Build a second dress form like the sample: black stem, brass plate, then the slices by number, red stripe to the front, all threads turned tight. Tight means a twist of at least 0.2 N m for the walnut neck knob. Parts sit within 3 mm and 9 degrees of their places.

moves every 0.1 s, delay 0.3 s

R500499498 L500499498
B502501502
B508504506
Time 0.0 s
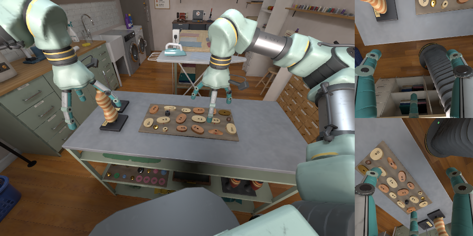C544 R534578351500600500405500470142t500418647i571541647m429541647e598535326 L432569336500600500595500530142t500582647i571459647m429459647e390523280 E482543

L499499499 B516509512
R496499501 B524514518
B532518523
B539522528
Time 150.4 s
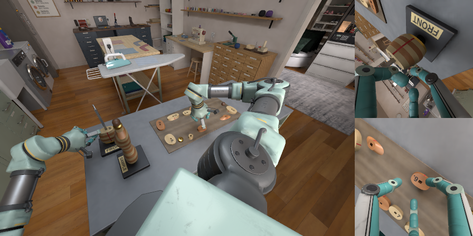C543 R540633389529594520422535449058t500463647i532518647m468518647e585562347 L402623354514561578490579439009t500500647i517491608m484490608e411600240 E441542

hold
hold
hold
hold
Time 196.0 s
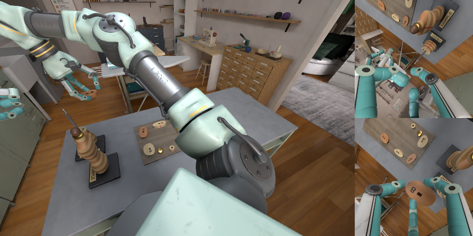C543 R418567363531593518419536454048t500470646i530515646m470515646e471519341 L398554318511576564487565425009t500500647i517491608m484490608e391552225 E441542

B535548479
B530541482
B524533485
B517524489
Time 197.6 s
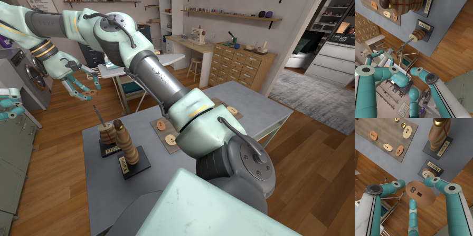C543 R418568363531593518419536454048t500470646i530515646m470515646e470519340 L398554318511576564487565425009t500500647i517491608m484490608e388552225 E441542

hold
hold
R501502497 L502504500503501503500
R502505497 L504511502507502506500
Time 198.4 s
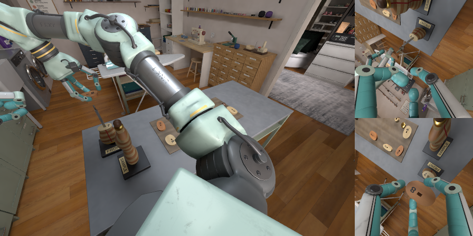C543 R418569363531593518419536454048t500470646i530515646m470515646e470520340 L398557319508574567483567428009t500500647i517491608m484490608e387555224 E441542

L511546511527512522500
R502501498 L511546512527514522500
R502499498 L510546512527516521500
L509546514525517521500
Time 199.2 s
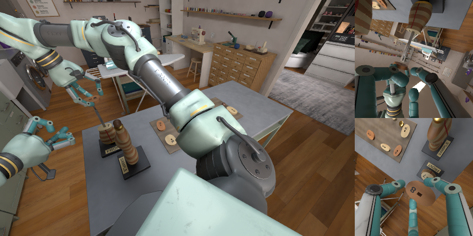C543 R418574362531593518419536454048t500470646i530515646m470515646e471523343 L405587329509526596434574486009t500500647i517491608m484490608e397604212 E441542

L510506548e512489542
L510503546e514488543
L508502537500500500500
L505500525
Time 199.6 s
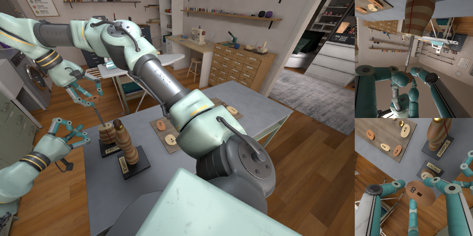C543 R418574362531593518419536454048t500470646i530515646m470515646e471523343 L408594342516514598426568502009t500500647i517491608m484490608e403609216 E441542

L503500512
hold
hold
hold
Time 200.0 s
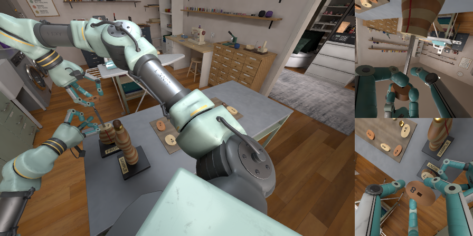C543 R418574362531593518419536454048t500470646i530515646m470515646e471523342 L410596355517514598426568503009t500500647i517491608m484490608e408606229 E441542

hold
L501498499
hold
R502500498499500501500
R502502497499500502500
R502505497499500503500
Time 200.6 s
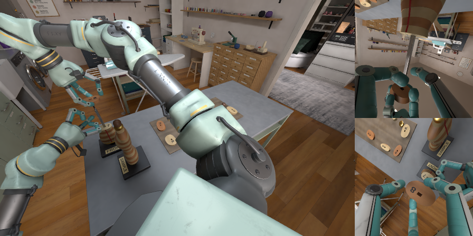C543 R418574362531593518419536454048t500470646i530515646m470515646e471523343 L410596355516514598426568503009t500500647i517491608m484490608e408606230 E441542

R502508497499500503500
R502511497499500503500
R502514498499500502500
R501517497
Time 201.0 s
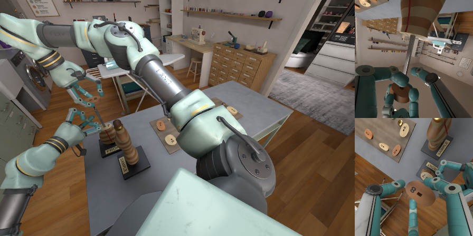C543 R419575362529594517418534453048t500470646i530515646m470515646e472524344 L410596356516514598426568503009t500500647i517491608m484490608e408606230 E441542

R501520498
R501521498
R501520498
R501515498
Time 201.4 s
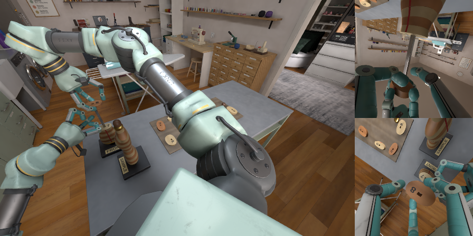C543 R419581361527595516417531453048t500470646i530515646m470515646e474528348 L410596355516514598426568503009t500500647i517491608m484490608e408606230 E441542

R501510498
R501505498
hold
hold
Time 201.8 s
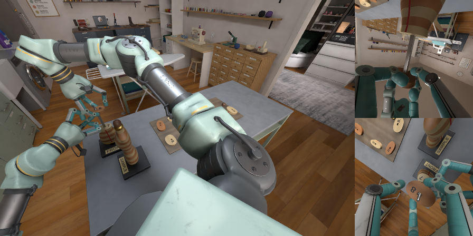C543 R419587361527595516418531453048t500470646i530515646m470515646e474532349 L410596355516514598426568503009t500500647i517491608m484490608e408606230 E441542

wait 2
Rt500498500i496500499m504500499
Rt500492501i502504500m498504500
Rt500488501i506506500m494506500
Ri506506500m494506500
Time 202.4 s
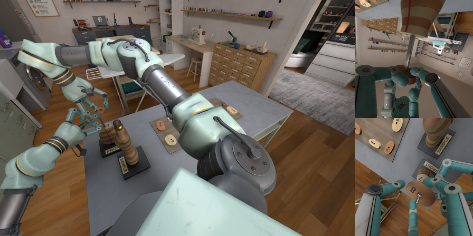C543 R419589361527595516417531453048t500470646i530515646m470515646e474533349 L410596355516514598426568503009t500500647i517491608m484490608e408606230 E441542

Ri505504500m495504500
Ri502501500
Rm499500500
hold
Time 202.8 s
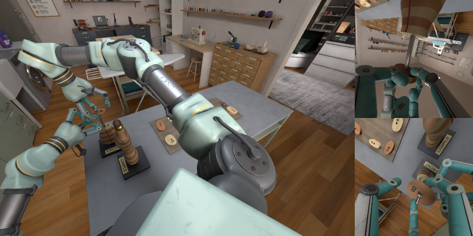C543 R419589361527595516417531453065t500459647i535520646m465520647e474533349 L410596355516514598426568503009t500500647i517491608m484490608e408606230 E441542

hold
R501498498
R501494498 L501501498499499499500
R501489498 L502504498498498497500
R501479498 L503509498492494491500
R502472498500501500500 L503512499487490484500
R506467498500503500500 L502513500481486477500
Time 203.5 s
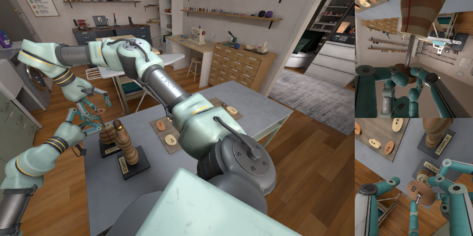C543 R419589361527595516417531453068t500458647i536521646m464521647e474533349 L410596355516514598426568502009t500500647i517491608m484490608e408606230 E441542

R512469498500506500500t500497500i502501500m498502500 L501514500477485472500
R521477498500511500500 L500513501475485471500
R528486499500515499500 L500513501474486470500
R535497499500519499500 L500513501476489472500
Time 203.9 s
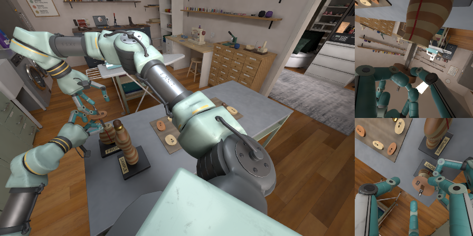C543 R419581361527595516417531454068t500458647i536521646m464521647e475528348 L410601356510525596439578486009t500500647i517491608m484490608e411608232 E441542

R538504499500521499500m499500500 L499513500478491475500
R541512498500523499500e531509521 L497512498484495482500
R541519498500523499500e531516522 L496510497490497490500
R541526497500523499500 L494508494495499496500
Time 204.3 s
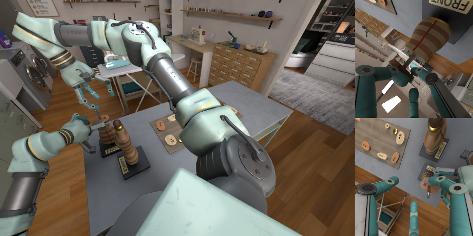C543 R427575361529595511411531467072t500456647i538522646m462522646e481524351 L410607356508550586473584453009t500500647i517491608m484490608e412602240 E441542

R541532497500523499500 L492505493
R541536498500523499500 L491504492
R541537499500524499500 L490504492
R540537499499524499500 L490503493
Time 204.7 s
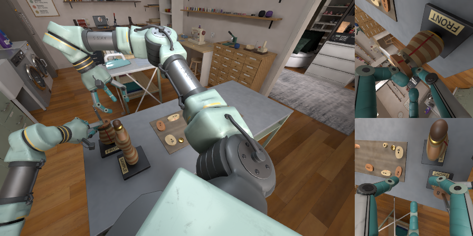C543 R443582361532595502405532496072t500456647i538522646m461522646e497531361 L408612355513561578490579439009t500500647i517491608m484490608e412597242 E441542

R540537499499524499500 L492500494
R540537498499523499500
R540537498500523499500
R540537498500523499500
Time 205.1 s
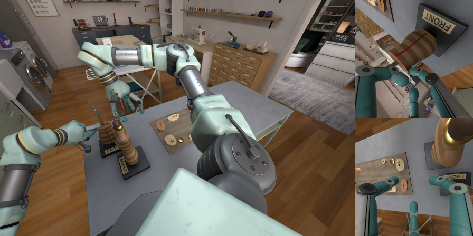C543 R457596360532594492409533523072t500456647i538522646m461522646e511544367 L405613353513562578490579439009t500500647i517491608m484490608e410597241 E441542

R539536499499523499500e542536501 L500498498
R535533499499521500500e538539499
R531529500499518500500e533544496
R528526499500516500500e529546493
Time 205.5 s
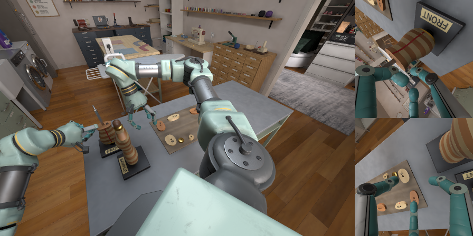C543 R471609360530594483419534548073t500456647i538522646m461522646e526556369 L404613353513562578490579439009t500500647i517491608m484490608e410597240 E441542

R528525499500516499500e528547490
R528526499500517500500e528545487
R528527499500517500500e528542485
R528527500500517500500e528539483
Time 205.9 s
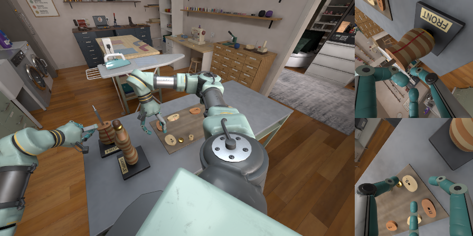C543 R480619360526594477430535562073t500456647i538522646m461522646e535567368 L403613353513562578490579439009t500500647i517491608m484490608e410597240 E441542

R527525499500515499500e524535483
R521519499499512499500e518527486
R514512499500508500500e511518490
R507505499500504500500
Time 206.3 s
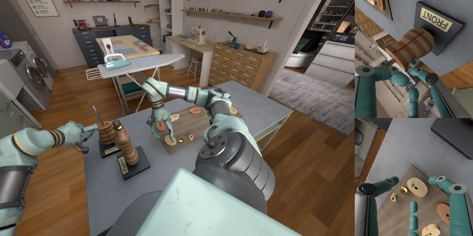C543 R489629360521594472444535575073t500456647i538522646m461522646e546582363 L403613353513562578490579439009t500500647i517491608m484490608e410597240 E441542

hold
hold
hold
hold
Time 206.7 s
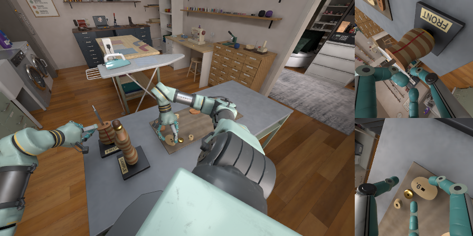C543 R495634360517593469454536581073t500456647i538522646m461522646e552590359 L403613353513562578490579439009t500500647i517491608m484490608e409597240 E441542

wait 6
R500498498
hold
hold
hold
R500504498 L501494498
R500509498 L501488498501500501500
R501516498 L502481498504501504500
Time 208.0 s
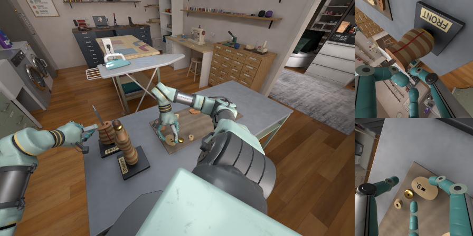C543 R495634360518593469454536581073t500456647i538522646m461522646e552590359 L403613353513562578490579439009t500500647i517491608m484490608e410597240 E441542

R501519498 L504478498507502508500
R501518498 L506478498512504514500e497507491
R501512498t500504500i497498500m504498500 L508481499516506519500
R501506499t500508500i494497500m506496500 L508484499520508523500
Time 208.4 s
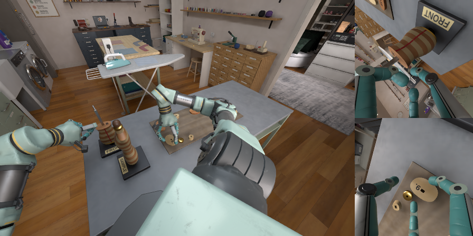C543 R495638360518593469454536581073t500456647i538522646m461522646e552593357 L404609353512560579487580441009t500500647i517491608m484490608e409597240 E441542

Rt500504499i495497499m505497499 L508486499521510524500
R500500499t500502500i498499500m502499500 L508486499522511524500
Rt500505500i501501500m500501500 L508486499522512524500
Rt500504500 L507486499521513523500
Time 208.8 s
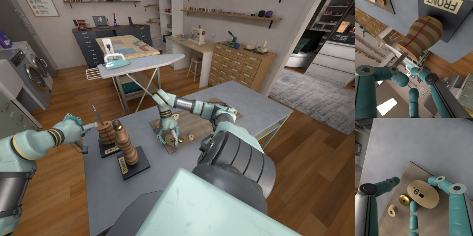C543 R495643360518593469454536581067t500459647i536521646m464521647e552595357 L405604353506549587469584456009t500500647i517491608m484490608e408601236 E441542

Rt500504500 L506487500519513522500
Rt500501499i495498499m505498499 L504490499515511517500e492496493
Rt500502499i492496499m507496499 L503493499511508512500
Ri493496499
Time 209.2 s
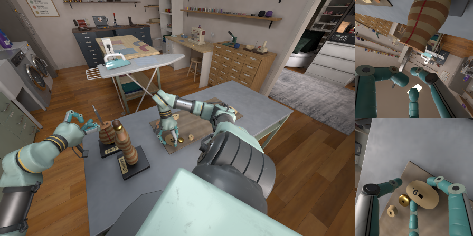C543 R495643360518593469454536581061t500465646i535520646m465520646e551595357 L408598354510524597437577487009t500500647i517491608m484490608e409608230 E441542

Rt500503500i493496499m507496499 L502497498503502503500
L501497498
Rm506498499
Ri494499499m506499499
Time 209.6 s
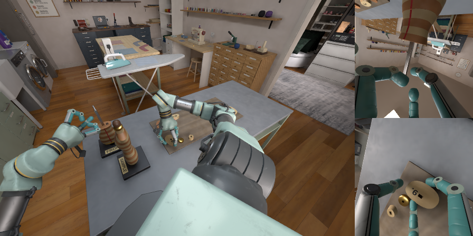C543 R495643360518593469454536581056t500466645i532518646m467517646e551595356 L409596354516514598427568502009t500500647i517491608m484490608e407607229 E441542

hold
R501497499
R501494499500499500500
R500487498
R497480498500497500500
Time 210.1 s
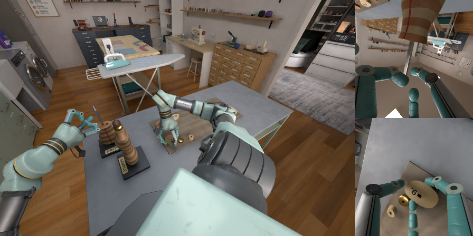C543 R495643360518593469454536581053t500469646i532516646m468516646e551595356 L409596354516514598426568503009t500500647i517491608m484490608e407607229 E441542

R492470498501493500500
R487464498501487500500e482469518
R481460498500481500500e474464520
R477461498500478500500
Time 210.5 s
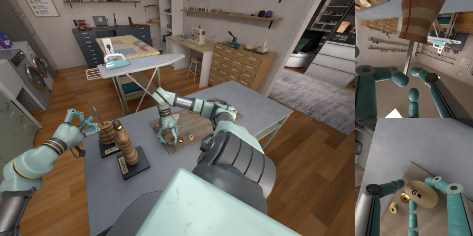C543 R495639360519593469452536580053t500469646i532516646m468516646e551593358 L409596354516514598426568503009t500500647i517491608m484490608e407607229 E441542

R472460499500474500500
R469458499500471500500
R466456499500469500500
R465456499500469500500e454453510
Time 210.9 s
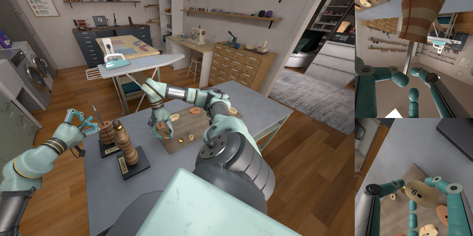C543 R488626360525593475435536567053t500469646i532516646m468516646e544582364 L409596354516514598426568503009t500500647i517491608m484490608e407607229 E441542

R465456499500469501500e454449506
R465456499500469500500e457444502 Le500496501
R464454499500468500500e457442497
R464455499500468500500e459442493
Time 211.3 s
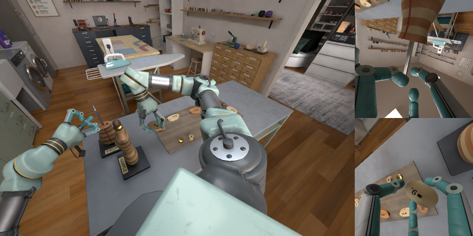C543 R477612361533593485415536539053t500469646i532516646m468516646e529568368 L409596354516514598426568503009t500500647i517491608m484490608e407607229 E441542

R463455500500468500500e461442488
R463453500500468500500e462440483
R462455499501468501500e463445480
R462457499501469501500e464453478
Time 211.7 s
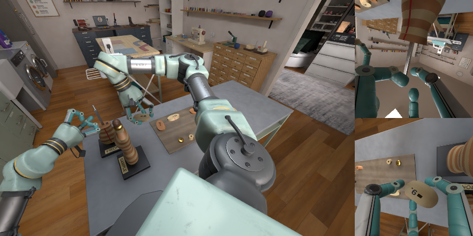C543 R464596361536593498407536504053t500469646i532516646m468516646e515548368 L410596354516514598427568503009t500500647i517491608m484490608e407606229 E441542

R459461498501473501500
R456468498500478500500
R451477496500485500500
R447485496500491500500
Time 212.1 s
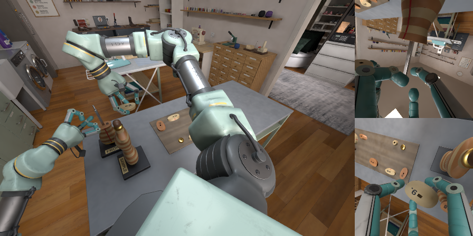C543 R449580362533593513413536466053t500469646i532516646m468516646e500526360 L410596354516513598426568503009t500500647i517491608m484490608e407606229 E441542

R447491495
R452495495
R462496495
R473496496
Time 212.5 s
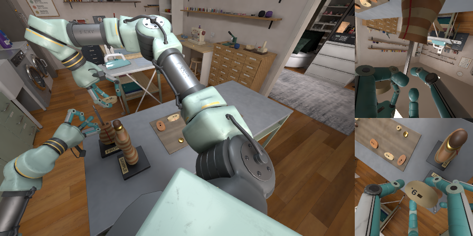C543 R433574362531593517419536454053t500469646i532516646m468516646e488521354 L410596354516514598426568503009t500500647i517491608m484490608e407606229 E441542

R485497497
R494498498
hold
hold
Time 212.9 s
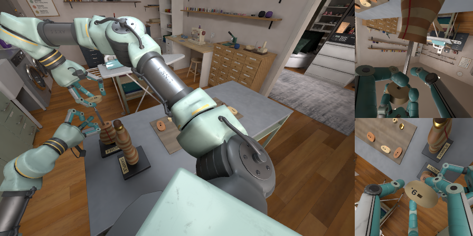C543 R420574361531593517419536454053t500469646i532516646m468516646e472522343 L410596354516513598426568503009t500500647i517491608m484490608e408606229 E441542

hold
hold
hold
hold
hold
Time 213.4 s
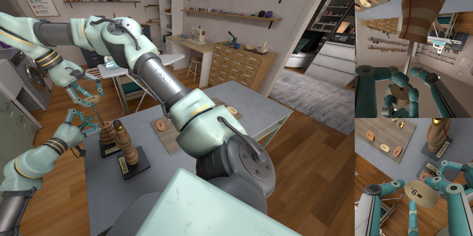C543 R419574361531593518419536454053t500469646i532516646m468516646e471522342 L410596354516514598426568503009t500500647i517491608m484490608e408606229 E441542

hold
hold
hold
L502498498
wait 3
R501502498502500502500
R502505498503499505500
R503509498504499508500
R503511498504499510500
R503513498
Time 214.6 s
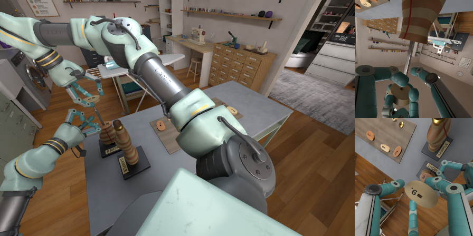C543 R419574361531593518419536454053t500469646i532516646m468516646e472522343 L410596354516514598426568503009t500500647i517491608m484490608e408607229 E441542

R502515498501499504500
R500518498
R500522498
R500522498
